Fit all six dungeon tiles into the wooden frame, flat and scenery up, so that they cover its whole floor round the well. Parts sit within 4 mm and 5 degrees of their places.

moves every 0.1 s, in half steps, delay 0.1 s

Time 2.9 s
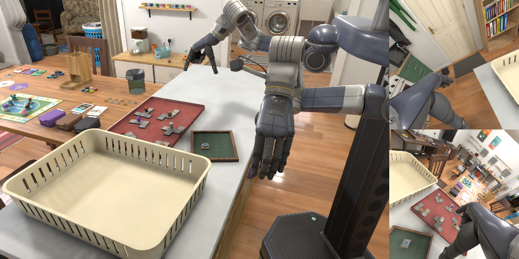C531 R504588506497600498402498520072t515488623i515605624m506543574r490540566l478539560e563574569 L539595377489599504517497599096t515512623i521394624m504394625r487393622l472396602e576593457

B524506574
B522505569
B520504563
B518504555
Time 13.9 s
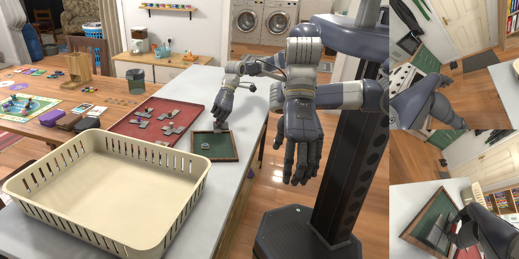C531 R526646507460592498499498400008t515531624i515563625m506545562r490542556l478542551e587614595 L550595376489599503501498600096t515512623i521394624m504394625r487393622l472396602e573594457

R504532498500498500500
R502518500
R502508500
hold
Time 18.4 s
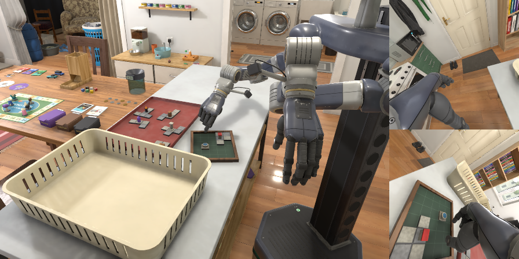C531 R513647503473596504455491411020t515522624i515571625m506544573r490540565l479539559e578620589 L550595376489599503501498600096t515512623i521394624m504394625r487393622l472396602e573594457

R421494472493572489500
R422496474497572490500
R422498474499572492500e413484419
R422496474501574494500e414472413
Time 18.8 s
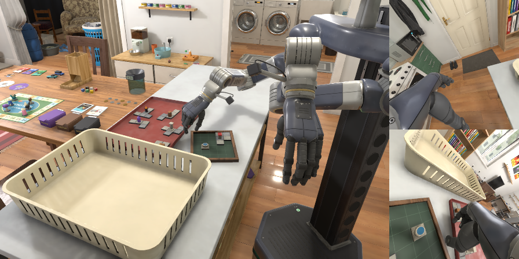C531 R496647497487599511415495447020t515522624i515571625m507543574r490540566l479539559e561622574 L550595376489599503501498600096t515512623i521394624m504394625r487393622l472396602e573594457

R420494475503574494500e417466401
R421496472508572495500e425460392
R426496474510570497500e436454387
R436494477510562499500
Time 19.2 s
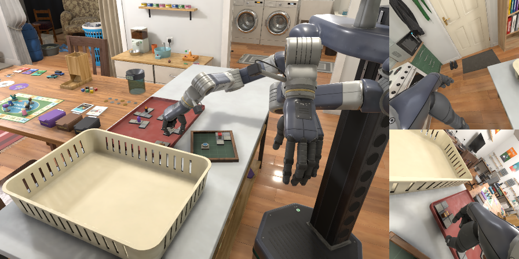C531 R479646492500598518400500499020t515522624i515571625m507543574r490540566l479539559e544615553 L550595376489599502501498600096t515512623i521394624m504394625r487393622l472396602e573594457

R446496482510550499500
R463500489508534499500
R480506496506520501500
R492510499502510502500
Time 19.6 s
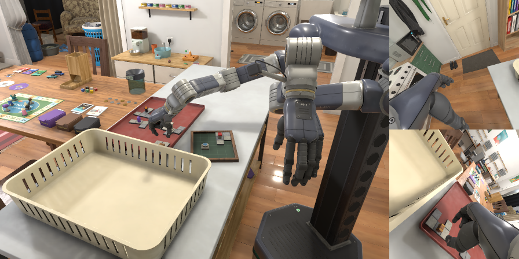C531 R468646488509597522405501532020t515522624i515571625m507543574r490540566l479539559e536607533 L550595376489599503501497600096t515512623i521394624m504394625r487393622l472396602e573594457

R498510500
R500508500
hold
hold
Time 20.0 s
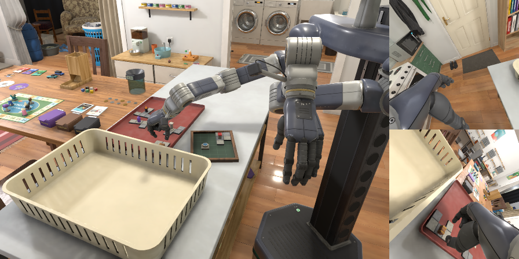C531 R467649488509597522406501534020t515522624i515571625m507543574r490540566l479539559e536607530 L551595376489599503501497600096t515512623i521394624m504394625r487393622l472396602e573594457

hold
R504502500
R504510500
R502520500
R502528502502500502500
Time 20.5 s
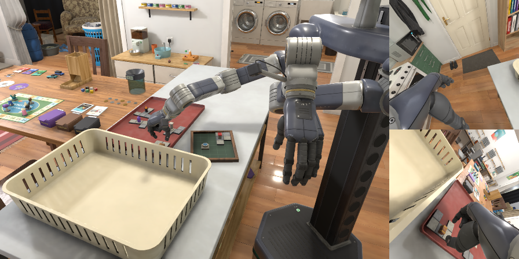C531 R468650488509597522406500534020t515522624i515571625m507543574r490540566l479539559e536607530 L551595376489599503501497600096t515512623i521394624m504394625r487393622l472396602e573594457

R502532502
R502532500t500505500i500497500
R502522500i500496500
R504514500t500505500i500496500
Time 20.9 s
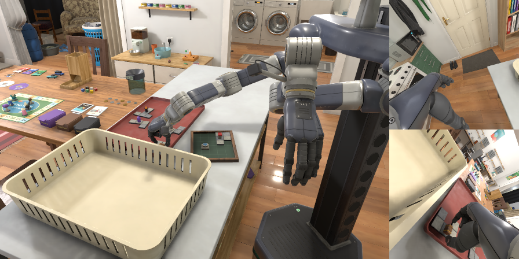C531 R467657488508597523406500534019t515523624i515571625m507543574r490540566l479539559e538610530 L550595376489599503501497600096t515512623i521394624m504394625r487393622l472396602e573594457

Rt500505500i500496500
Rt500504500i500496500
Rt500504500i500496500
Rt500499500i500495500
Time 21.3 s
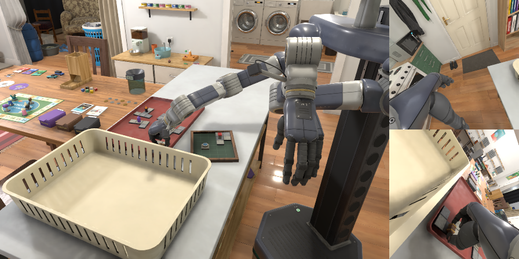C531 R468659488508597523406499534010t515529625i515566625m507543574r490540566l479539559e538611530 L551595376489599503501497600096t515512623i521394624m504394625r487393622l472396602e573594457

Rt500505499i500496499
Rt501510497i501491497m500500497r500500498l500500498
R502492502t502516495i502488496r500500497
R502484500t501515495m500500497l501500497
R502474500i502487496m500500497r500500497e492482499
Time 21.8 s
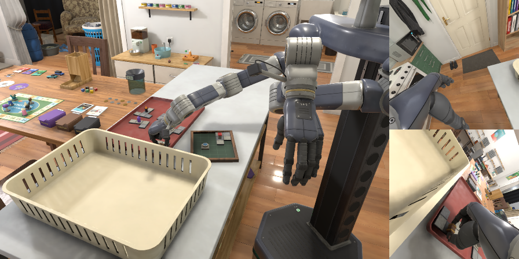C531 R468658488508597523406499534008t515531624i515564625m507543572r490540564l479539558e538611530 L550595376489599503501497600096t515512623i521394624m504394625r487393622l472396602e573594457

R502468500t501514496m500500497r500500497l501501498
R502472502m500500497l501500498
R502480500m500500497r500500497l500500498
hold
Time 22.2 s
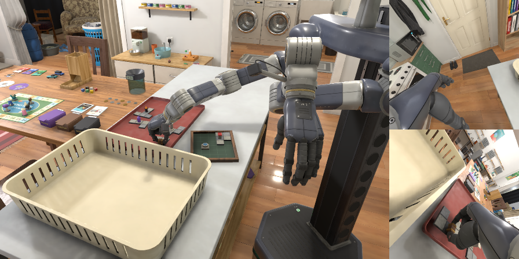C531 R467653488508597523406499534008t515531624i515564625m507544569r490540561l479540555e537608530 L551595376489599503501497600096t515512623i521394624m504394625r487393622l472396602e573594457

Rm500500497r500501497l500500498
R504498500
Rm500500497r500501498l500501498
R502496500
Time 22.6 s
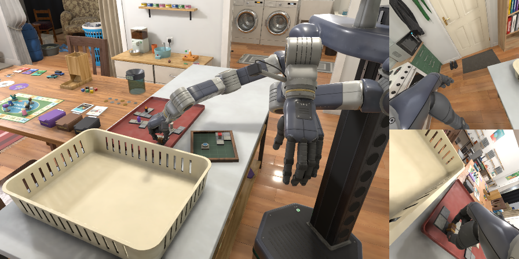C531 R468652488508597523406499534008t515531624i515564625m507544565r490541558l479540553e537608530 L550595376489599503501497600096t515512623i521394624m504394625r487393622l472396602e573594457

R502490500
R502480500m500501499r500501499l500501499
R506470503500496500500
R510466505500490500500
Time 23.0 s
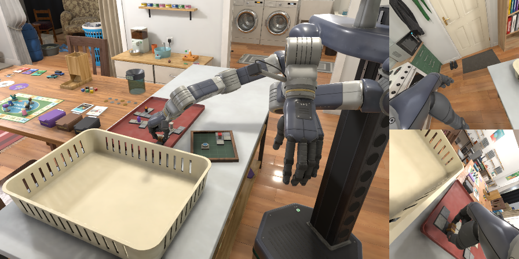C531 R467650488508597523406499534008t515531624i515564625m507544563r490541557l478541552e536607530 L550595376489599503501497600096t515512623i521394624m504394625r487393622l472396602e573594457

R521476510500478500500i502486496r500502499l500501499
R532488517500464500500
R544496524500450500500e523526584
R555498530500438500500e534528599
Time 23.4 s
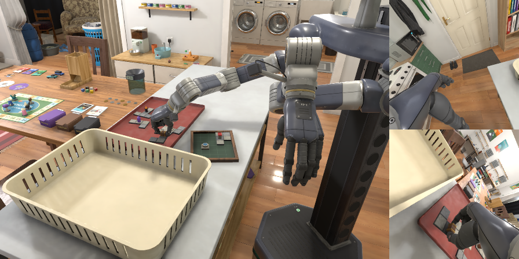C531 R471645491504597524402499518008t515531624i515564625m507545563r490543556l478542551e537609539 L551595376489599503501497600096t515512623i521394624m504394625r487393622l472396602e573594457

R561500535500432500500e547532604
R563498535500428500500e559530601
R561498535500428500500e566524595
R561498535498428500500e572518588
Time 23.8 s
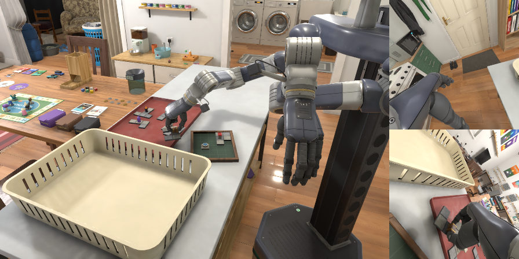C531 R483645498491597523405499469008t515531624i515564625m507545563r490543556l478542551e547615562 L551595376489599503501497600096t515512623i521394624m504394625r487393622l472396602e573593457

R563500535498426498500e573512580
R561498537500426500500e570504570
R561500537500426500500
R559500537498428498500
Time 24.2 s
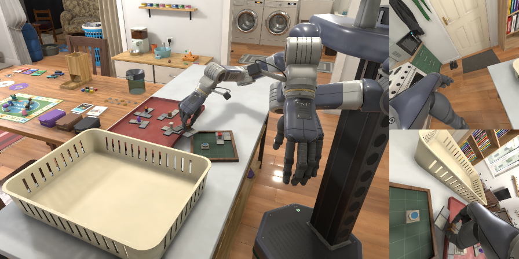C531 R496645505480597515435498424008t515531624i515564625m507545563r490543556l478542550e563618580 L550595376489599503501497600096t515512623i521394624m504394625r487393622l472396602e573594457

R555498534498432498500
R551500532498436498500
R540510525500448498500
R530522518500462498500
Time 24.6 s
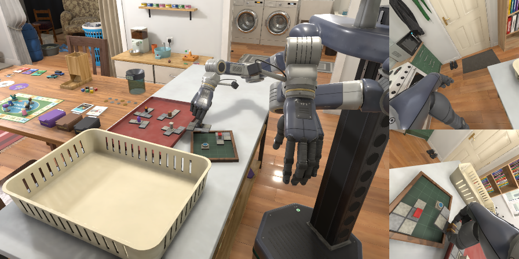C531 R508645512475597502482498402008t515531624i515564625m507545563r490543556l478542550e575618588 L551595376489599503501497600096t515512623i521394624m504394625r487393622l472396602e573594457

R519532510500478498500
R509536507500490498500e510510497
R504528502
R502518500
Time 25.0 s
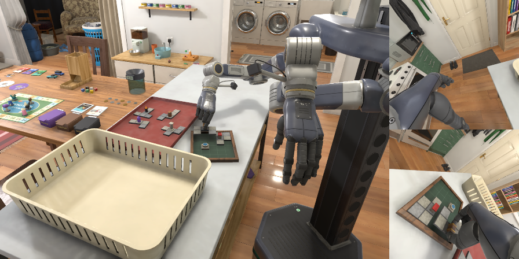C531 R512651515476597497501497400008t515531624i515564625m507545563r490543556l478542550e579621588 L550595376489599503501497600096t515512623i521394624m504394625r487393622l472396602e573594457

R502510500
hold
hold
hold
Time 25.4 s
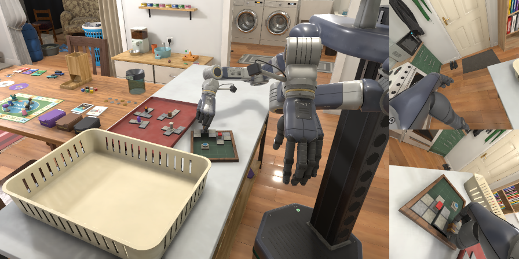C531 R512654515476597497501498400008t515531624i515564625m507545563r490543556l478542550e580622588 L550595376489599503501498600096t515512623i521394624m504394625r487393622l472396602e573594457

R502500498
R502502498500498500500
R502504498t500513496
R502506498500498502500
R502506498500498502500
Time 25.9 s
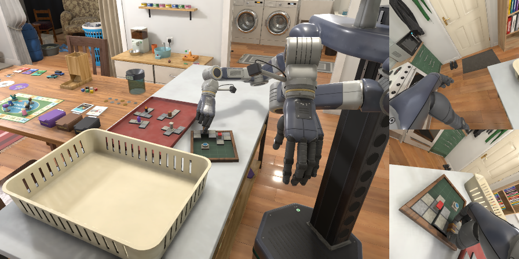C531 R512655515476597497502498400008t515531624i515564625m507545563r490543556l478542550e580622587 L550595376489599503501498600096t515512623i521394624m504394625r487393622l472396602e573594457

R502506500
R502506500
R502506500
hold
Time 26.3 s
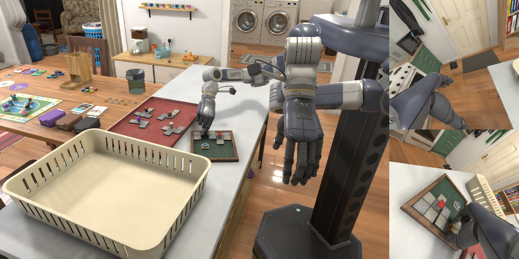C531 R512657515476597497503498400008t514531624i515564625m507545563r490543556l478542550e580623587 L550595376489599503501498600096t515512623i521394624m504394625r487393622l472396602e573594457

hold
hold
R504500500500500502500
R504500500501502506500
R504500500499502506500
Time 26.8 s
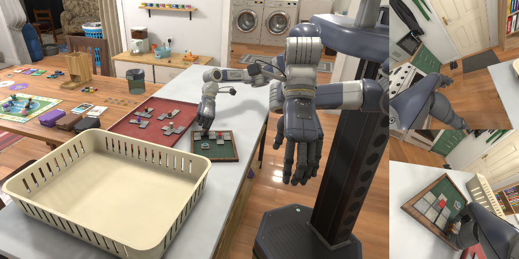C531 R512658515474597497503497400008t514531624i515564625m507545563r490543556l478542550e581624587 L550595376489599503501498600096t515512623i521394624m504394625r487393622l472396602e573594457

R502502500499502506500t501510498i502489497
Rt500503499i500496499
Rt500499500i500501500
R502500498t500498500i500502500
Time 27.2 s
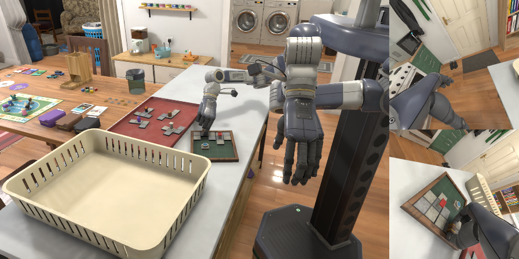C531 R512658515471596497501497400009t514531624i515565625m507545563r490543556l478542550e583625587 L551595376489599503501498600096t515512623i521394624m504394625r487393622l472396602e573594457

Rt500497500i500503500
Ri500502500
Rt500497500
hold
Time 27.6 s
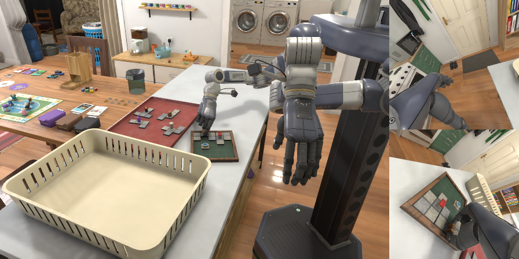C531 R512658515471596497501497400013t514528624i515568625m507545563r490543556l478542550e583625587 L550595376489599503501498600096t515512623i521394624m504394625r487393622l472396602e573594457

R502498500
R502488500t501497500
R502478500
R498464502500502500500i500501500m500499505r500499502l500499501
R487454511500508500500m500500506r500498506l501498505e481474512
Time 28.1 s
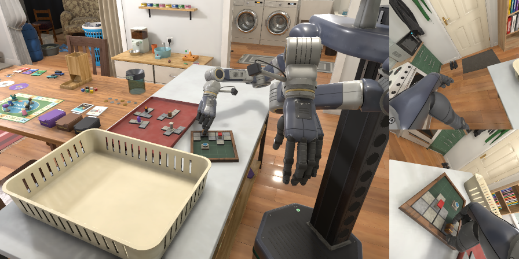C531 R511655515471596497501497400016t515526624i515568625m507545563r490543556l478542551e583624587 L550595376489599503501498600096t515512623i521394624m504394625r487393622l472396602e573594457

R466458527502518500500m500500506r500498504l501498504e479470512
R441470543502530500500t500499501m500500503r500498507l501498506e479474508
R415484561502544502500m499500502l500500503e478480504
R396492577502552504500m499500502r500499505l500500503e476482500
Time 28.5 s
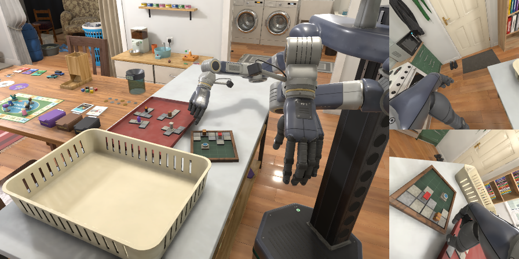C531 R501647523471596503484498401017t515525624i515569625m507544569r490541562l479539556e579619589 L551595376489599503501498600096t515512623i521394624m504394625r487393622l472396602e573594457

R387494584501558506500l500500502e471482494
R383494586503560508500m500500502e465480491
R383496586503560510500m500500502e459480487
R383496586503560514500m500500502l501500501e454480482
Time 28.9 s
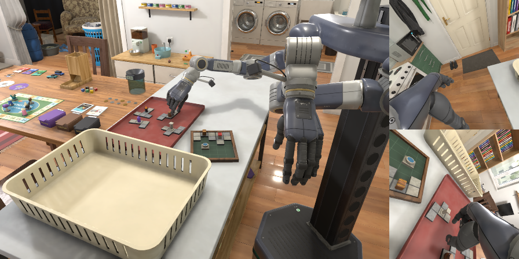C531 R476647542472595516444498417017t515524625i515569626m506544571r490540566l478539559e572615588 L550595376489599503501498600096t515512623i521394624m504394625r487393622l472396602e573593457

R383496586503558516500m500500502e450480476
R387494584504556518500m500500502e445480468
R402496574504550518500e449482466
R421498559503540516500
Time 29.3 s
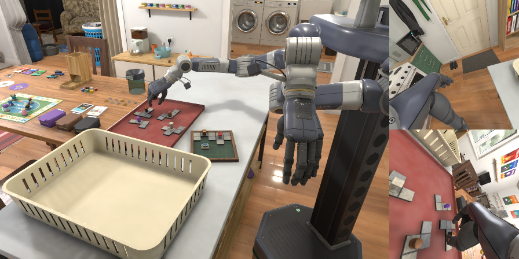C531 R451646561473592529415491448017t515524625i515569626m506543574r490540566l479539559e561610583 L550595376489599503501498600096t515512623i521394624m504394625r487393622l472396602e573594457

R447502541503526512500
R472508522503516508500
R489512509
R498510502
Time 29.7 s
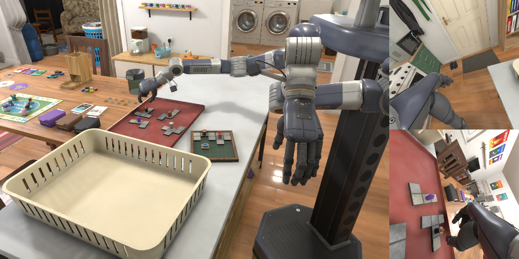C531 R440647569473590535408486464017t515524625i515569626m506544574r490540566l479539559e554607578 L550595376489599503501498600096t515512623i521394624m504394625r487393622l472396602e573594457

R502504498502500502500
hold
hold
hold
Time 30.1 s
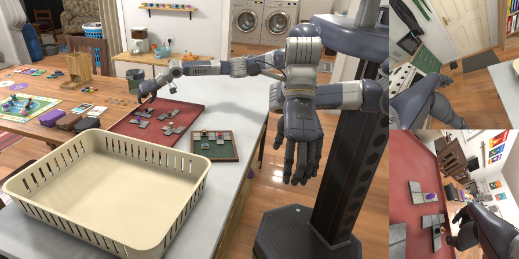C531 R440649569472589536408486464017t515524625i515569626m506544574r490540566l479539559e554608577 L550595376489599503501498600096t515512623i521394624m504394625r487393622l472396602e573594457

R504504500
R504510500
R504518500
R502526498
R502530498
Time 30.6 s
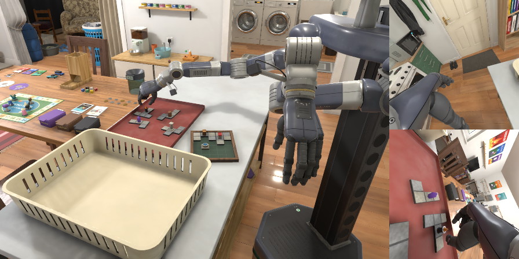C531 R440651569472589536408486464017t515524625i515569626m506544574r490540566l479539559e554609577 L550595376489599503501498600096t515512623i521394624m504394625r487393622l472396602e573594457

R504528498t500506500i500495500
R504520500t500507500
R502512500i500494500
Rt500506500i500494500
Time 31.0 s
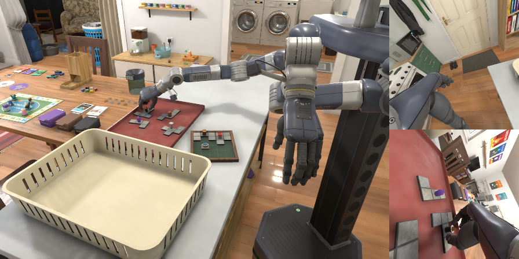C531 R440657569472589536408486464011t515528625i515566626m506544574r490540566l479539559e554612575 L550595376489599503501498600096t515512623i521394624m504394625r487393622l472396602e573594457

Rt500506500i500494500
Rt500506500i500494500
R504498500i501494500
Rt501506498i501494498
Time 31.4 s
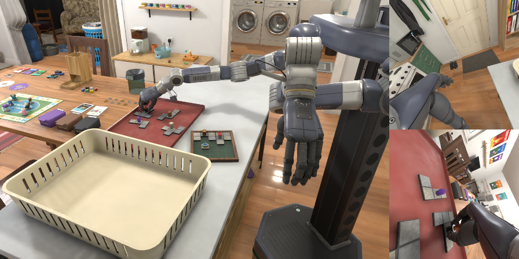C531 R440658569472589536408486464003t515534625i515561626m506544574r490540566l479539559e554612575 L550595376489599503501498600096t515512623i521394624m504394625r487393622l472396602e573594457

Rt501511496i502489496m500500497r500500498l500500498
R502492498t502515494i502485494r500500497
R502482498m500500497l500500497
R502472498t502516495i503485495m500500497r500500497
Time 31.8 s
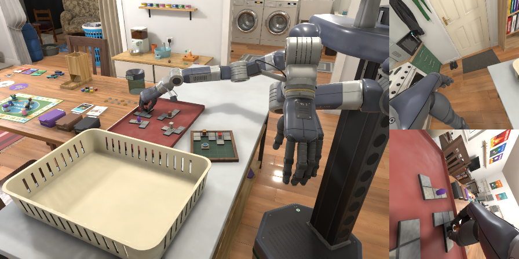C531 R440658569472589536408486464001t515535625i516559626m506544572r490540564l479539558e554612575 L550595376489599503501498600096t515512623i521394624m504394625r487393622l472396602e573594457

R504468500m500500497r500500497l501501498
R504470500m500500497l501501498
R504478500m500500497r500500497l500501498
R502488498
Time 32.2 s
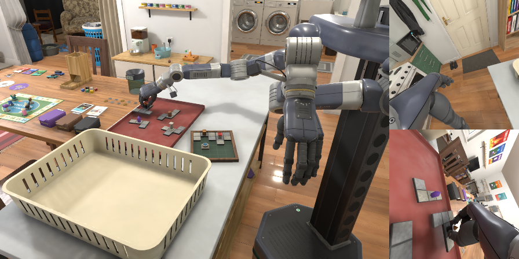C531 R440653569472589536408486464001t515536625i517559626m506544569r491540561l479540555e554611576 L550595376489599503501498600096t515512623i521394624m504394625r487393622l472396602e573594457

Rm500500497r500500497l500500498
hold
Rm500500497r499501498l500501498
R504496500
R504490500
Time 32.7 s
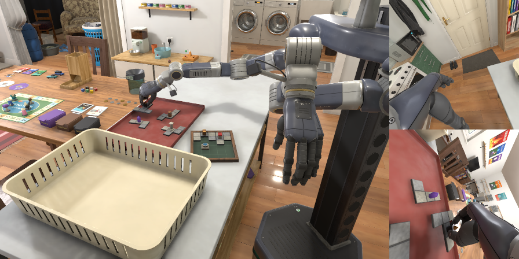C531 R440651569472589536408486464001t515536625i517559626m506544565r491540558l479541553e554610576 L550595376489599503501498600096t515512623i521394624m504394625r487393622l472396602e573594457

R504480498t503515495m500501499r500501499l500501499e496486504
R507470493500496500500
R515466489500492500500
R532474475500482500500i501485494r500502499
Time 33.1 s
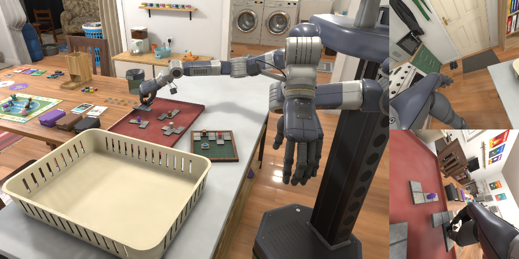C531 R440648569472589536408486463001t515536625i517559626m506545563r490541556l478542551e554608578 L550595376489599503501498600096t515512623i521394624m504394625r487393622l472396602e573593457

R551484462500470500500
R571492442500456500500
R588496428500444498500e557524531
R599500417500436498500e556524527
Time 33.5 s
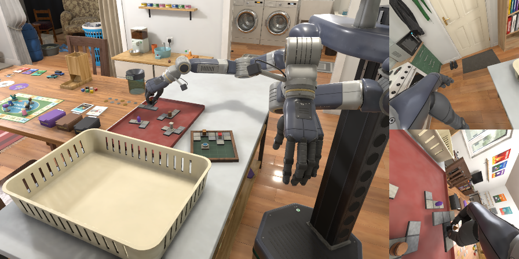C531 R450644560465589529418486444001t516535625i516559626m506545563r490543556l478542551e562611583 L550595376489599503501498600096t515512623i521394624m504394625r487393622l472396602e573594457

R607500413498432498500e552526520
R609500409498430498500e541526511
R607498409500428498500e528520504
R607500409500428496500e518516498
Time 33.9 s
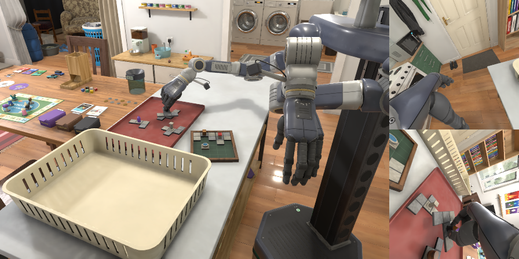C531 R472644541456589509454486412001t516535625i516559625m506545563r490543556l478542551e574617588 L551595376489599503501497600096t515512623i521394624m504394625r487393622l472396602e573594457

R607500411498428496500e508514495
R605500411498428496500e497510492
R605498409500430498500e485506487
R605498407500430498500e477502484
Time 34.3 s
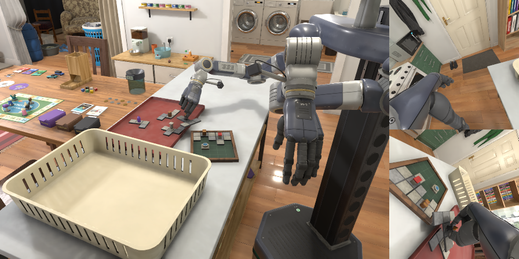C531 R494645521458590486505487401001t516535625i516559625m506545563r490543556l478542551e577620588 L550595376489599503501497600096t515512623i521394624m504394625r487393622l472396602e573594457

R603500409500430496500e466500481
R595502416502434496500e460498477
R584504425502442498500e458498473
R567512442500454498500e468502475
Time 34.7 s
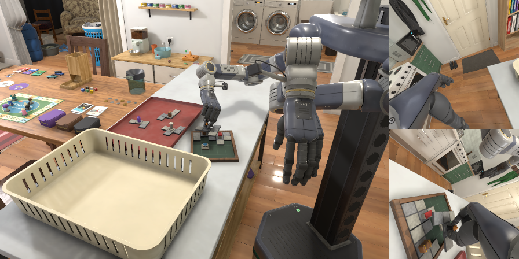C531 R516645502471590468553487416001t516535625i516559625m506545563r490543556l478542551e571620584 L551595376489599503501498600096t515512623i521394624m504394625r487393622l472396602e573594457

R549524460500468498500e478508478
R528532476500482498500e491512485
R515534487500492500500
R508526495
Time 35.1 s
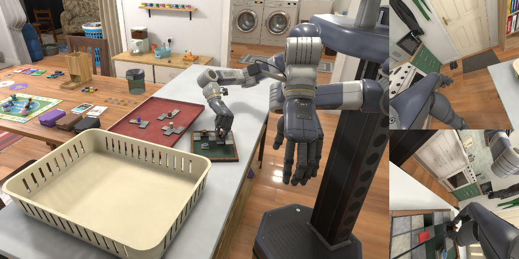C531 R527650492481591462572487432001t516535625i516559625m506545563r490543556l478542551e567622580 L550595376489599503501498600096t515512623i521394624m504394625r487393622l472396602e573594457

R504516500
R502508500
hold
hold
